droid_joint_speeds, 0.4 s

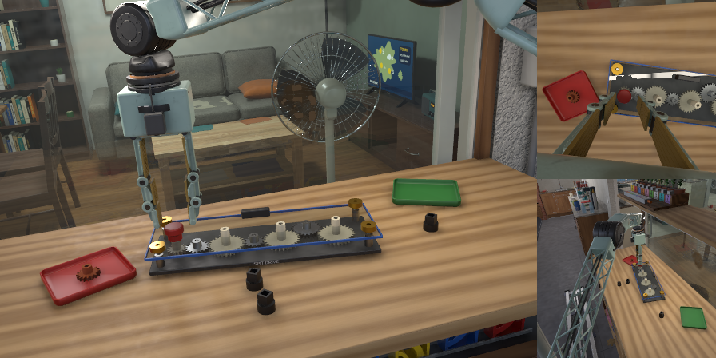R joints -51 53 51 0 76 62, 665 792 104, 0 0 -100, -19 -98 0, 53. Torso joints 13. Base. Camera -226 816 495, 91 -22 -36, -26 -96 -7

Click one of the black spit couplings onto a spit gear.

[-0.05, -0.36, 0.75, 0.00, -0.38, 0.05, 0.73, 0.000, 0.000, 0.000, 0.000]
